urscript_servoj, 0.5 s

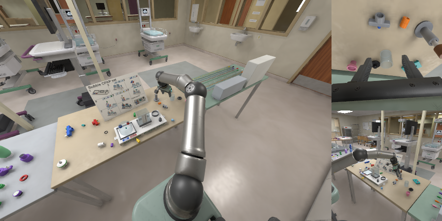R joints 48 60 53 66 -68 65 -104, 687 -324 126, 19 -33 -92, 91 41 4, 64. Torso joints 489. Base. Camera 2 107 704, 61 -38 -69, -52 -85 0
servoj([0.8344, 1.0502, 0.9224, 1.1577, -1.1892, 1.1260, -1.8151])
rq_move(105)
set_torso([0.489])
set_base([0.000, 0.000, 0.0000])

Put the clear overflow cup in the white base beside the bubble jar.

servoj([0.7955, 1.2106, 0.8648, 0.9236, -1.3165, 1.0239, -2.0108])
set_torso([0.490])
